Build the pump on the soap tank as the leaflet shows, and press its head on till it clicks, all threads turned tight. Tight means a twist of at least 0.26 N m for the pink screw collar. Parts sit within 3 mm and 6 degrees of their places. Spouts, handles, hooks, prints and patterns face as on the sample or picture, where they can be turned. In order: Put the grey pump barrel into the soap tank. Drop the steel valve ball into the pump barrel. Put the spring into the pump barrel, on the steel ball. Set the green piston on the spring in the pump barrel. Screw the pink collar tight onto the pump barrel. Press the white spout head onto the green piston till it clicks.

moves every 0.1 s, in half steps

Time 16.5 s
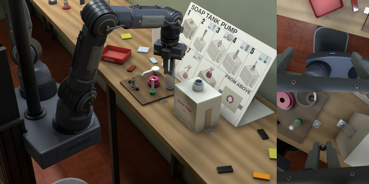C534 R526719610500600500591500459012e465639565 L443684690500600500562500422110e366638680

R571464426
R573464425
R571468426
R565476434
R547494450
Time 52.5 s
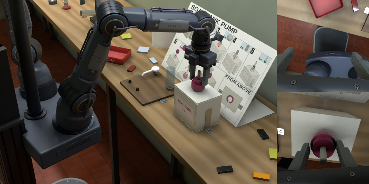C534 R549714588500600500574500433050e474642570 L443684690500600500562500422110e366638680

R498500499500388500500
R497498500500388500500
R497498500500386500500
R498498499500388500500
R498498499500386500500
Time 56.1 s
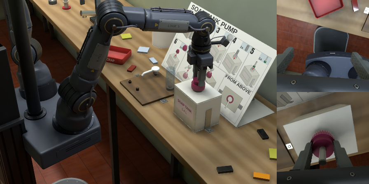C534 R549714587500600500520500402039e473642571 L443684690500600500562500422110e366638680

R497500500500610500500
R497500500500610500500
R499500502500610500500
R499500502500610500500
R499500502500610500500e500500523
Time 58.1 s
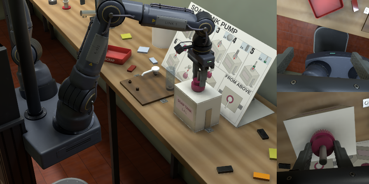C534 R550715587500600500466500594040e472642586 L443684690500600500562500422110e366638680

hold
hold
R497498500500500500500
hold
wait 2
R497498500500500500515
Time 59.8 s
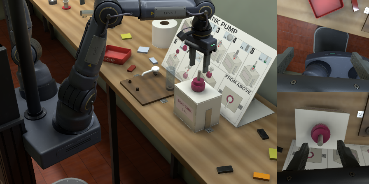C534 R548700590500600500433500574054e470641582 L443684690500600500562500422110e366638680

R476498550500438500500
R469518562500438500500
R466528565500440500500
R465530567500440500500
R467528568500440500500
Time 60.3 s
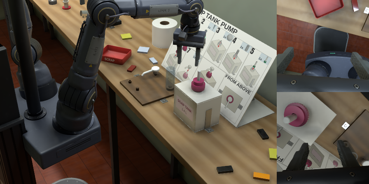C534 R540706607500600500403500525054e466639581 L443684690500600500562500422110e366638680

R468528566500440500500
R467530568502440501500
R468530566502440501500
R468528566500440500500
R467530568500440500500
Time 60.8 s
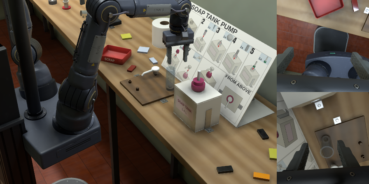C534 R531714625500600500405500468054e466639584 L443684690500600500562500422110e366638680

R465530567500440500500
R467530568500438500500
R467528568502438501500
R468530566502440501500
R467532568500440500500
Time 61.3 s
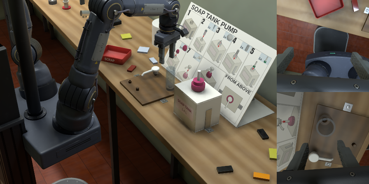C534 R523723643500600500438499422054e468641592 L443684690500600500562500422110e366638680

R463532573500440500500
R464536574503438500500
R467540568503440500500
R473542553500442500500
R479542539500442500500
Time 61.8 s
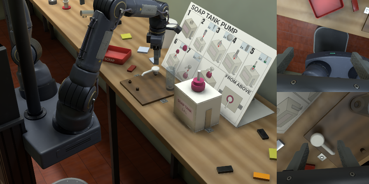C534 R514734661500600499490499401054e470644602 L443684690500600500562500422110e366638680

R487538523500450500500
R497528508502462501500
R497516500502478501500
R498504499501492498500
hold
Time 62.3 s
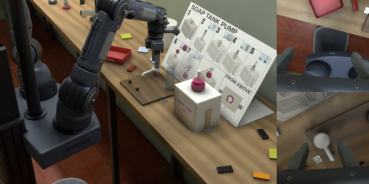C534 R513739663500600500514500401054e473646605 L443684690500600500562500422110e366638680

hold
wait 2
R500498497
R501498496
hold
R500500497
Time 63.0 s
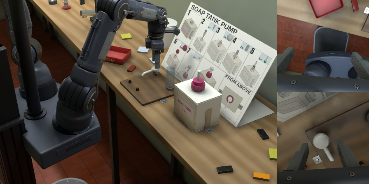C534 R513739663500600500514500401054e473646604 L443684690500600500562500422110e366638680

hold
hold
R496514502501500498500
R496530505502500497500
R498534503
R499528502
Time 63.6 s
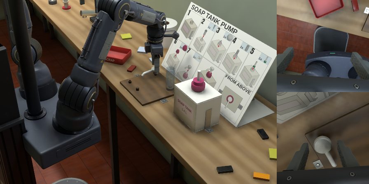C534 R513745664502600501514501401054e474647606 L443684690500600500562500422110e366638680

R498518499
hold
hold
R498498499500500500460
R498498499500500500460
R498498499500500500460
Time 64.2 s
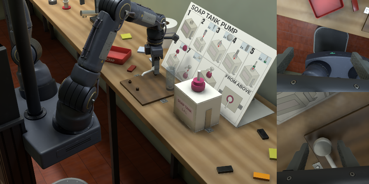C534 R513747664501600501514501401050e474648607 L443684690500600500562500422110e366638680

R498498499500500500460
R498498499500500500464
hold
R498494499
R498478499
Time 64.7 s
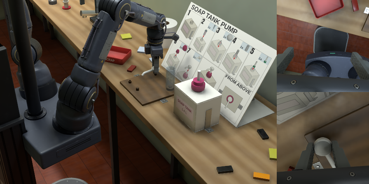C534 R513746664501600501514500401034e474648607 L443684690500600500562500422110e366638680

R500454497
R501428493
R504414485
R514416463
R526430439
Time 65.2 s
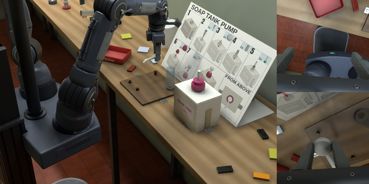C534 R515727659502600501514501401034e471644599 L443684690500600500562500422110e366638680

R535440421
R538450413
R538456413499500502500
R540456411
R538458413
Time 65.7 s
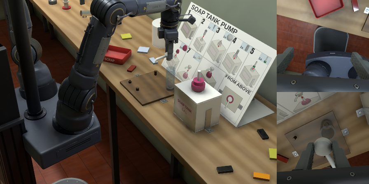C534 R526714636501600501514501401034e470641583 L443684690500600500562500422110e366638680

R538458413
R540458411
R537458412
R537458412
R538458410
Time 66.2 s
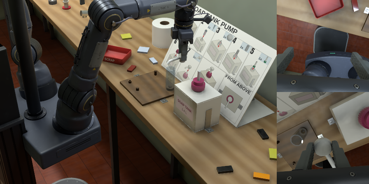C534 R537702612501600501514501401034e469640574 L443684690500600500562500422110e366638680

R538458413499500502500
R540458411
R537462415
R534470422
R525490443
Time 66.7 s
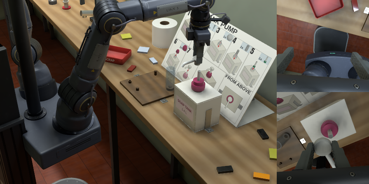C534 R548693590500600501514501401034e472642571 L443684690500600500562500422110e366638680

R513510467
R503512487
R498504496
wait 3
R497498500
R496498502
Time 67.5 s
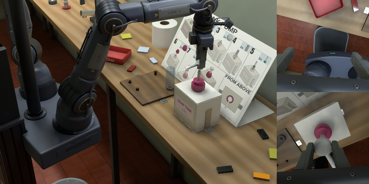C534 R549695587500600500514500401034e473642571 L443684690500600500562500422110e366638680

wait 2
R497498500
hold
R497500500
R496506499498504499500
R496512499498506499500
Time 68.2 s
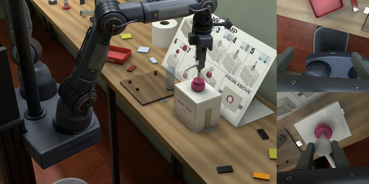C534 R549696588500600500512500401034e473642571 L443684690500600500562500422110e366638680

R496512499500506500500
R498512499
R498512499500500500500
R497512500
R497516500
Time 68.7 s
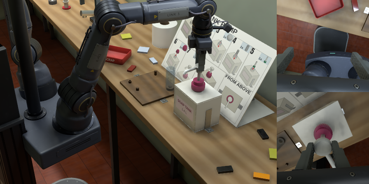C534 R549699587500600500511500401034e472642571 L443684690500600500562500422110e366638680

R497520500
R497526500
R497530500
R497536500
R500542500
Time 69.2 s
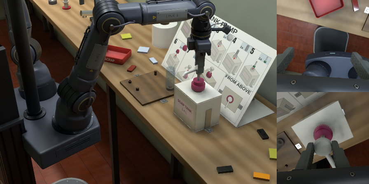C534 R549701587502600500511500401034e472642570 L442684690500600500562500422110e366638680

R500540500
hold
hold
R499518502
R499504502499500504515
R499502502
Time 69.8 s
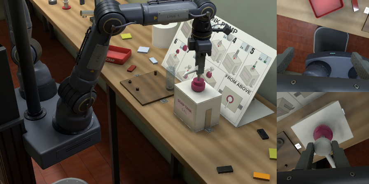C534 R549701587500600499511499401034e472642571 L443684690500600500562500422110e366638680

R497502500
hold
hold
hold
R497494498
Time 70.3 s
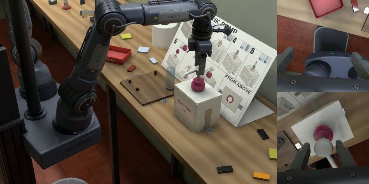C534 R549702588500600499511499401049e473642571 L443684690500600500562500422110e366638680

R497476500
R497454500
R497436500
R497428500
R497436500
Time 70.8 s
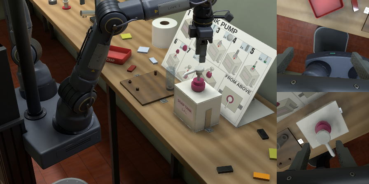C534 R549687588500600500511500401049e473642572 L443684690500600500562500422110e366638680

R497454500
R498476499
hold
hold
R497500500
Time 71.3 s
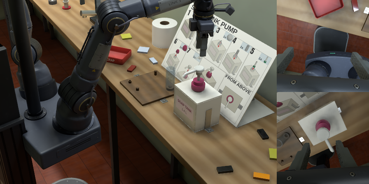C534 R549683588500600499511500401049e474643573 L443684690500600500562500422110e366638680

hold
hold
hold
hold
hold
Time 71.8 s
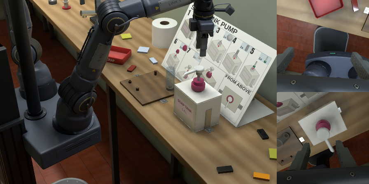C534 R549683588500600499511499401049e474643573 L443684690500600500562500422110e366638680

done
